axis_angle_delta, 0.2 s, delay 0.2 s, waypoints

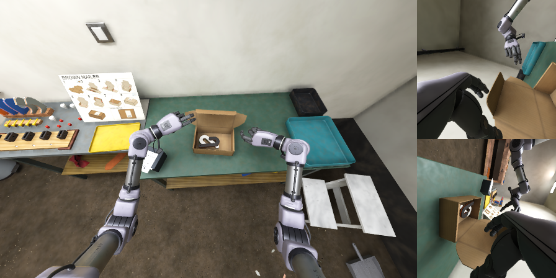R 613 -156 194, 83 31 -47, -35 94 0, 80, tips 15 -1 124, 25 94 125, 5 94 126, -11 41 66, -27 38 60. L 598 173 246, 76 -34 -56, -12 77 -63, 76, tips 15 -2 125, 25 -93 126, 5 -92 126, -11 -40 66, -27 -37 59. Base. Head 8 62. Camera 224 9 803, 46 7 -88, 14 -99 0

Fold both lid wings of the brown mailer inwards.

right position: 0.0 -0.1 -0.1; rotation: -0.79 0.60 0.12 0.4; gripper: 8.6; thumb: 0.0 -0.2 0.0; index: 0.0 0.3 0.0; middle: 0.0 0.3 0.0; ring: 0.0 0.0 0.0; little: 0.0 0.0 -0.1
left position: -1.0 2.9 -1.5; rotation: 0.86 -0.40 -0.31 28.3; gripper: 8.6; thumb: 0.0 0.5 0.0; index: 0.0 -0.5 0.0; middle: 0.0 -0.5 0.0; ring: 0.0 0.0 -0.1; little: 0.0 0.0 0.0
base: 0.0 0.0 0.0
head: 0.9 0.1
